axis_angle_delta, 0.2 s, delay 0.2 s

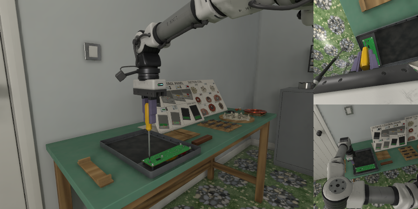R 743 116 171, 0 -1 -100, 86 -52 0, 19. Base. Camera 529 595 299, 36 -92 -16, -93 -37 -2

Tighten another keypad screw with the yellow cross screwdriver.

position: -0.1 0.3 0.0; rotation: 0.00 0.01 1.00 54.2; gripper: 0.9
base: 0.0 0.0 0.0
